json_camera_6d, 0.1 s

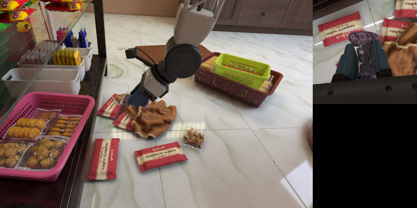R -61 -19 601, -68 57 47, 5 -60 80, 27. Camera 532, 8 -80 -60
{"arm": {"position": [-0.061, -0.019, 0.601], "rotation": [-0.734, -0.566, -0.375, 0.050, -0.596, 0.802], "gripper": 0.027}}

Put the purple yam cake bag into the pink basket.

{"arm": {"position": [-0.109, -0.020, 0.573], "rotation": [-0.735, -0.542, -0.408, -0.002, -0.600, 0.800], "gripper": 0.026}}
